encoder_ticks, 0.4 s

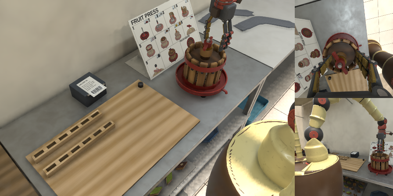R joints 31 21 31 81 0 47 -118, 563 -313 235, 0 0 -100, -100 5 0, 88. Torso joints 343. Base. Camera -13 509 884, 54 -43 -72, -61 -79 1
2396,2290,2395,2974,2052,2579,705,88,343,0,0,2048

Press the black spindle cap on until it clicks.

2378,2263,2374,2975,2052,2627,746,50,343,0,0,2048
